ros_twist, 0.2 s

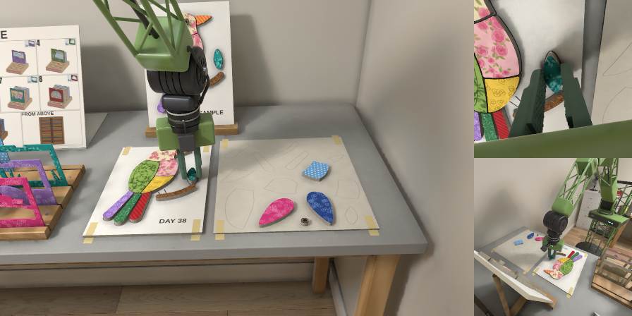R 944 125 7, 0 0 -100, 49 -87 0, 20. Camera 358 -220 503, 77 31 -56, 35 -94 -4

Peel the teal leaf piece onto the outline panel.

twist: {linear: {x: 0.000, y: 0.000, z: -0.013}, angular: {x: 0.00, y: 0.00, z: 0.00}}
gripper: {position: 0.014}
